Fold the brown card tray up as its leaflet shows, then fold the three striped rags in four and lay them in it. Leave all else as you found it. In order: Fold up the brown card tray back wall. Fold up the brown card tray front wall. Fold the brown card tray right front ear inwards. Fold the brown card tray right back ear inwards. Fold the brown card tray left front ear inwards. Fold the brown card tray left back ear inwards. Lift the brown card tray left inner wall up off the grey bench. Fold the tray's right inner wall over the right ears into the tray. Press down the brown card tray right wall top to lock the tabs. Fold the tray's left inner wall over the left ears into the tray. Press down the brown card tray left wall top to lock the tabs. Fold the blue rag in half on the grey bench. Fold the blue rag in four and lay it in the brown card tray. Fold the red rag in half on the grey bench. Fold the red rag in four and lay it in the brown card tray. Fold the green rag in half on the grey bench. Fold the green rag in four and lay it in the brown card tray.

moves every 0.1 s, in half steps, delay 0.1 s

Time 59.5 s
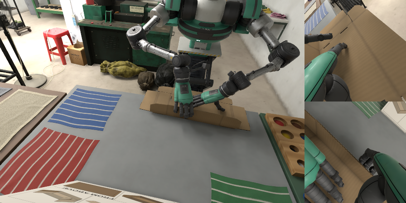C540 R549631396515597518505517402096t518469614i522586606m504584611r487578606l468569591e486582478 L576644409503600498597497477096t516538605i527357597m506345600r482355597l462377585e666583447

R505502510
R507502518
R506504524
R506508524
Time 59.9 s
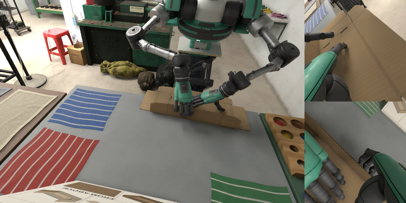C540 R550632399515597518505517402096t518469614i523586606m504585611r487578606l468569591e485583479 L576644409503600498597497477096t516538605i527357597m506345600r482355597l462377585e666583447

R506510524i500494499
R507512522m501497500
R505512516i500496500
hold
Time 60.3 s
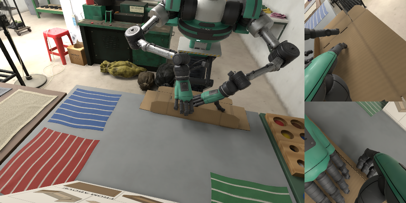C540 R550633402515597517505516401096t518469614i523583605m504588611r487578606l468569591e484584481 L576644409503600498597497477096t516538605i527357597m506345600r482355597l462377585e666583446

Ri500500501m500495499
Ri500501500m500494499
hold
R500502498
R499496488i500497499m501497500
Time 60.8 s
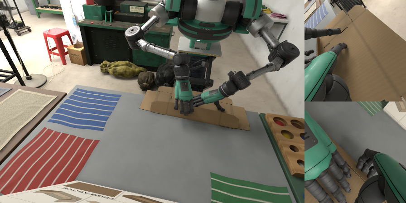C540 R550633402515597517505516402096t518469614i523583605m504587611r487578606l468569591e484584481 L576644409503600498597497477096t516538605i527357597m506345600r482355597l462377585e666583446

R497492478
R496494472
R496498468
R496502468
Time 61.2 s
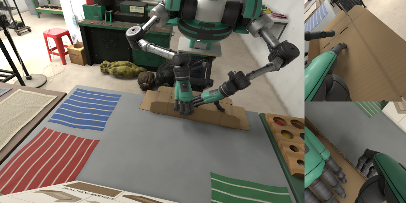C540 R550631398515597518506517402096t518469614i523581604m505584611r487578606l468569591e486583478 L576644409503600498597497477096t516538605i527357597m506346600r482355597l462377585e666583447

R488500467
R472492466
R468490474
R481494487
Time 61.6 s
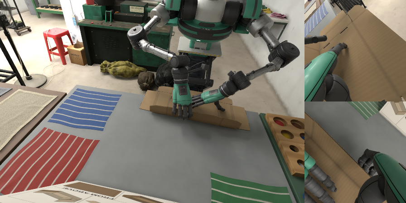C540 R546630392515597518506517402096t518469614i523581605m505584611r487578606l468569591e487582477 L576644409503600498597496477096t516538605i527357597m506345600r482355597l462377585e666583446

hold
R500500496
hold
R498502500 Le498496498
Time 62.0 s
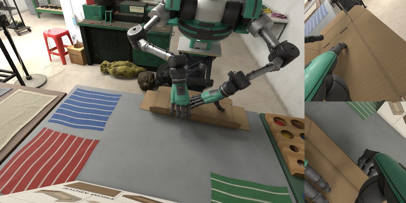C540 R545630391515597518506517402096t518469614i523580605m505584611r487578606l468569591e487581477 L576644409503600498597497477096t516538605i527357597m506345600r482355597l462377585e666583446

R497506514 L504518498494498496500
R496510526 L504520498484498499500
R498508530e481498519 L504520498480498499500
R502502528e483496515 L504520498478498499500
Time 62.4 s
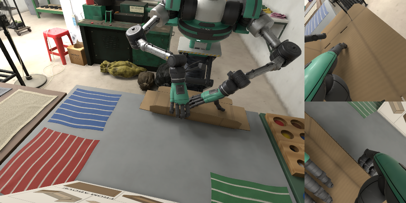C540 R545631395515597518506517402096t518469614i523582605m505584611r487578606l468569591e485582479 L576644409501599489597496478096t516538605i527357597m506346600r482355597l462377585e669582447

R504498524e485496513 L504518496478498501500
R504500524i500498500 L502518496478498501500
R504502524 L502516494480498501500i500501502m496502502
R504504526 L502516494482496503500i500504506m494502503
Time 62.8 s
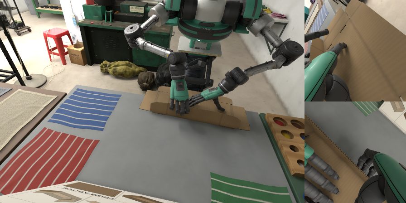C540 R545630400515597518505517402096t518469614i523584605m505584611r487578606l468569591e482582482 L576644408498597474598496478096t517538605i527356596m506346601r482355597l462377585e673582449

R504506524 L502516494488496501500m493504505
R504510524 L502516496m496505506
R505514522m500498500 Li499507507m500504504
R505516522i500498500 Li499503503m505502502
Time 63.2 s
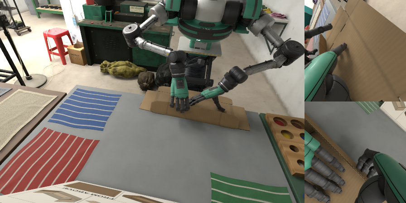C540 R546631405515597517505517402096t518469614i523582605m505587611r487578606l468569591e480582485 L576644408497595469598497480096t516538605i527356596m500348604r482355597l462377585e675582450

R505518518i500499500m500495500
R505522518i500500501
R505526518i500501500m500494500
R505528518i500501501 Li498503503m502499499
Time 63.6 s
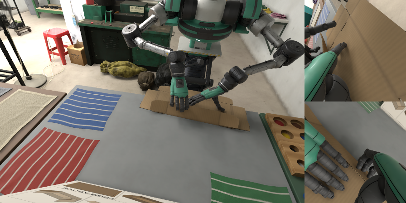C540 R546632407515598515505515401096t518469614i523582605m504588610r487578606l468569591e479583486 L576644408497595469598496480096t516538605i528355595m503347603r482355597l462377585e674582450

Ri500498500m500495501 L502516496500500498500i498504505m503498498l498500500
Li497506506m503498498l497500500
Li497508508m504500499l496500501
Li497510511m503502502l495501500
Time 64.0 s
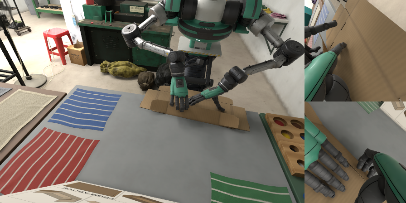C540 R546632408515598514505514401096t518469614i523583604m504589609r487578605l468569591e479583487 L576644408497595469598496479096t516538605i526355595m505345600r482355597l462377585e674582450

Li498509509m502503503
R504516506
R502500496
R499490486
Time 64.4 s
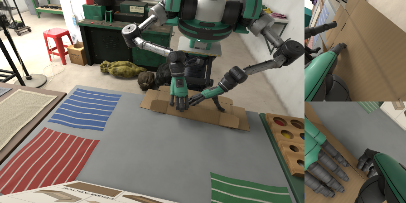C540 R546632407515598516505515401096t518469614i523582604m504588610r487578606l468569591e479583486 L576644408497595469598496479096t516538605i525356596m506346601r482355597l460379588e675582450

R498488476 Li502501502m498501502l502496495
R496490468m501497500 L504516494504498496500i503503504m496502503
R494494464 L504518496512498495500i504505506m494504504l502496495
R495500462 L502518498520498493500i504505506m494505506l499497495
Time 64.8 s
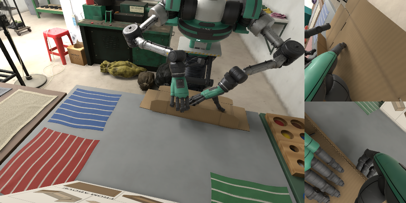C540 R545629402515597518506517402096t518469614i523581604m505584611r487578606l468569591e481582483 L576644408498596472598496479096t516537605i527355595m503345601r482355597l462377586e674582450

R495504462 L502518498523498491500i504505506m496506506
R491498457 L504518498523500491500i503506507m500507507
R483480449e516482475 L504518500523500491500
R481458455 L504518502523500491500
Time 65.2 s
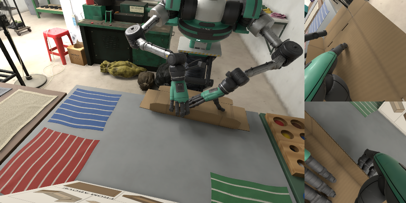C540 R544628394515597518506518402096t518469614i523581605m505584611r487578606l468569591e485581478 L576644408501599486598496479096t516537605i528357597m501346601r482355597l462376585e670582448

R482442475 L504518502523500491500
R488448493 L506518502519500491500i498499499m505501502
R494470500 Li496496494m508502503
L504518502504502494500i494496494m510504505
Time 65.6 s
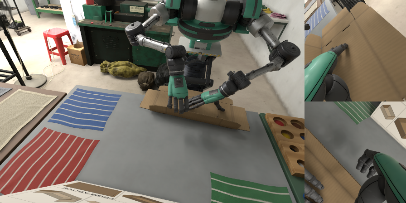C540 R541619391515597518506517402096t518469614i523581605m505584611r487578606l468569591e485577477 L576644409504600498598496479096t515537605i527356597m502344598r482355597l462376585e666582446

Li495496493m512508508
Li500501501m511511511
Rt499502501i500494504m499493504r500494504l497496502 Li503502504m510512512
Rt498509505i501494504m498493504r498494504l496494503
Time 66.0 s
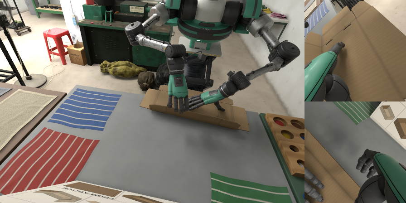C540 R541619391515597518506517402096t517469614i523580606m505583612r487577607l468568592e485577477 L576644408504600498598496479096t516537605i525354594m508344599r482355597l462376585e666582446

R500500498t498518509i501491499m499493503r499488496l499491496
Rt497519507i501488496m500487495r500488495l501492496
Rt497521506i500489495m501487495r502489495l502493495
Rt499517503i499490494m501488494r502490494l501494495
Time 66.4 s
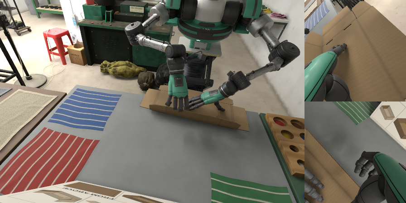C540 R541619391515597518506517402062t514490623i524566604m504569611r486563604l466558589e485577476 L576644408504600498598496480096t516537605i526356596m508344599r482355597l462376585e666582446

Rt500514502i498490494m501489493r501490493l501494495
Rt501513500i499491493m500489493r501491493l501494494
Rt501510500i499492493m500490492r501492492l501495494
Ri499492492m500491492r501492492l500495494
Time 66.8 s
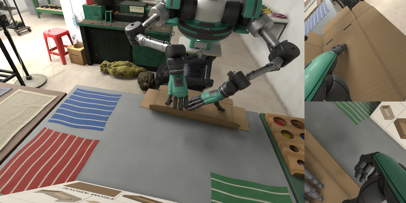C540 R541619391515597518506517402032t514508625i522555596m505555602r488552595l470554582e485577476 L576644408504600498598496480096t516537605i526356596m508344599r482355597l462376585e666582446

Ri499493492m501492491r501493492l500495494
Ri499494492m500493491r501494491l500496494
Ri499495492m500493491r501495491l500496494
Ri499495492m500494491r501495491l499496494
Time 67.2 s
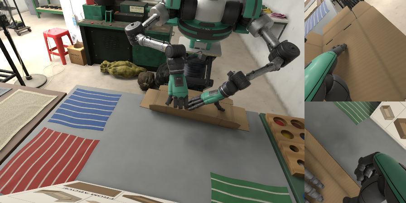C540 R541619391515597518506517402022t515510625i521547585m505546591r489543584l473552576e485577476 L576644408504600498598496480096t516537605i526356596m508344599r482355597l462376585e666582446

R503502514496500502500t500499500i500496492m500495490r501496491l499496494
R509502543488500505500t500497500i500497491m500496490r500497491l498497494
R514504567484498507500t500499500i500497491m500497490r500497491l498496495
R517504575482498507500t500501500i500498492m500497490r500498491l498496496
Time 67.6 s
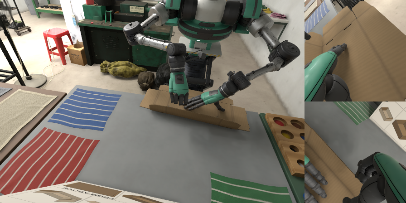C540 R542619398512599511506510401018t515508625i521542574m505540579r490539572l473548568e480578482 L576644408504600498598496480096t516537605i526356596m509344599r482355597l462376585e666582446

R517504573482498507500i500499492m500498491r500499491l498496497
R517504571480498507500i500500493m500499491r500500491l498496497e465502546
R515504573482498507500i500501494m500500493r500500492l499496497
R515504573482498507500m500502494l499496496
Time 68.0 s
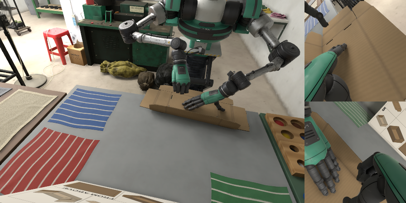C540 R545620412507600496507496400015t515510625i521542565m505538567r490538561l473542563e473579491 L576644408504600498598496480096t516537605i526356596m509344599r482355597l462376585e666583446

R515504573482496507500l499497496
R515504571482496507500l499497496
R517512569480498507500l500497496
R524524566474500502500l500497496
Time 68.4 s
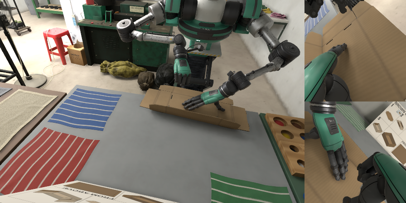C540 R548620426502598482509482402016t515510625i521542564m505540564r490537558l472538558e469581500 L576644408504600498598496480096t516537605i526356596m509344599r482355597l462376585e666583446

R530532562470500498500l500498496
R532534562468500496500e501534542
R532534560466498498500e505536540
R530534560466498498500e509538541
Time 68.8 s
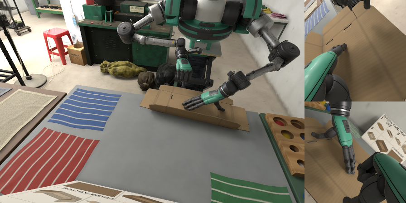C540 R554626438504592461508461408016t515510625i521542564m505540564r490537558l472536554e469588508 L576644408504600498598496480096t516537605i526356596m509344599r482355597l462376585e666582446

R525526548474500498500
R514512525486500499500
R504504504
hold
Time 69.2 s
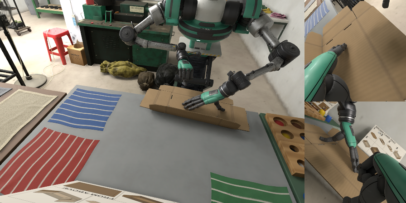C540 R558630444504586450508450414016t515510625i521542564m505540564r490537558l472536554e471593513 L576644408504600498598496480096t516537605i526356596m509344599r482355597l462376585e666582446

hold
R504520498
R510540497
R514552497
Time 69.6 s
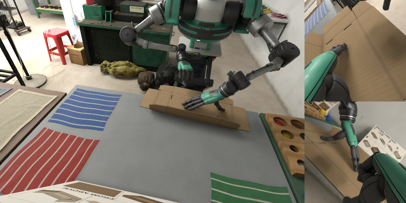C540 R558632444504587450508450414016t515510625i521542564m505540564r490537558l472536554e471593513 L576644408504600498598496480096t516537605i526356596m509344599r482355597l462376585e666582446

R512548495
R505532486
R496512474
R490502465e497490484
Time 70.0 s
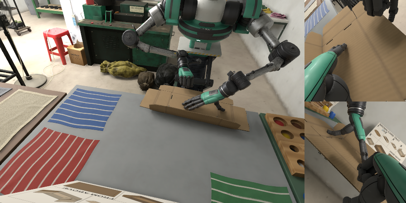C540 R560640442504587450508450414016t515510625i521542564m505540564r490537558l472536554e474597512 L576644408504600498598496480096t516537605i526356596m509344599r482355597l462376585e666582446

R490498465
R494488476
R499478488
R498472494t499497499
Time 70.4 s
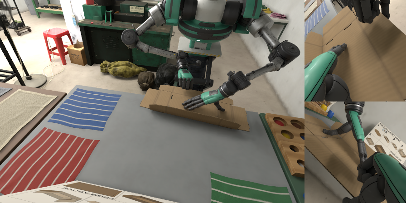C540 R559638437504587450508450414019t515507625i521542564m505540564r490537558l472536554e474596509 L576644408504600498598496480096t516537605i526356596m509344599r482355597l462376585e666583446

R498474494t504498499
R498474494
R498474496t504500500
R498474494t503501500
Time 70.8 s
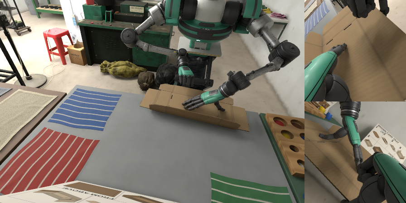C540 R558634436504587450508450414024t520502624i521542564m505540564r490537558l472536554e473594509 L576644408504600498598496480096t516537605i526356596m509344599r482355597l462376585e666583446

R499474492
R499474488t503503500
R497476486
R497476484t502505501
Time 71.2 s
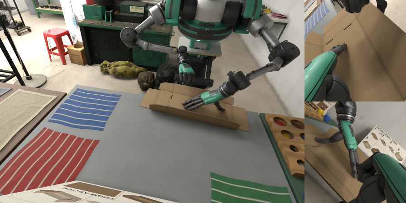C540 R558629435504586450508450414029t523497623i521542564m505540564r490537558l472536554e472593508 L576644408504600498598496479096t516537605i526356596m509344599r482355597l462376585e666583446

R497478484
R495482480e497486488
R495484478t499508501
R494486476t497508501
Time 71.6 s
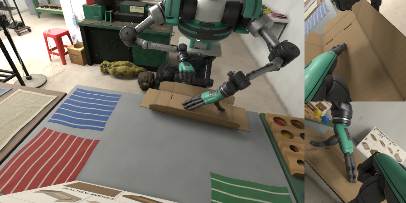C540 R557625432504586450508450414031t524495622i521542564m505540564r490537558l472536554e472591506 L576644408504600498598496479096t516537605i526356596m509344599r482355597l462376585e666582446

R494490474t495509501
R492492471t494509502
R492496471
hold
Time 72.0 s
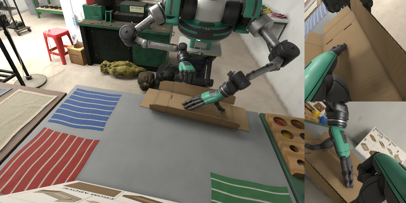C540 R556623428505587451508450414031t521495623i521542564m505540564r490537558l472536554e472590505 L576644409504600498598496479096t516537605i526356596m509344599r482355597l462376585e666582446

R495502488t497509501
Rt498509501
Rt499509501
Rt500509501
Rt502509502
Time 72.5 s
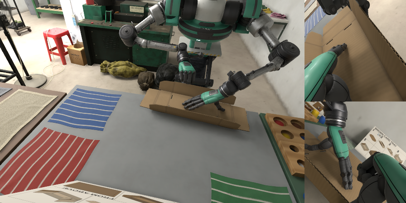C540 R556623427505587451508450414032t522495622i521542564m505540564r490537558l472536554e472590504 L576644408504600498598496479096t516537605i526356596m509344599r482355597l462376585e666582446

R495504492
R495502488
R493500482t499509501
R493500478t497509501
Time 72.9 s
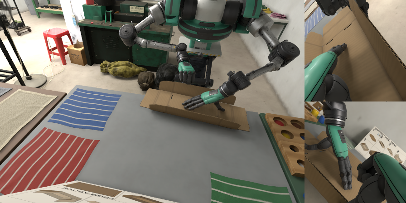C540 R555623426505587451508450414032t525494623i521542564m505540564r490537558l472536554e472589504 L576644409504600498598496479096t516537605i526356596m509344599r482355597l462376585e666582446

R492500475t494511502
R492502475t491511502
R492504475t491511502 L504518504
R491506477
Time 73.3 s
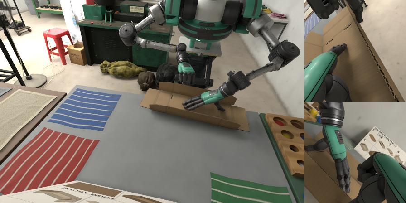C540 R555623422505587451508451413030t522496623i521542564m505540564r490537558l472536554e472589503 L576644409504600498598496479096t516537605i526356596m509344599r482355597l462376585e666582446

Rt493509501
hold
Rt496507501
Rt498506501
Rt500506501
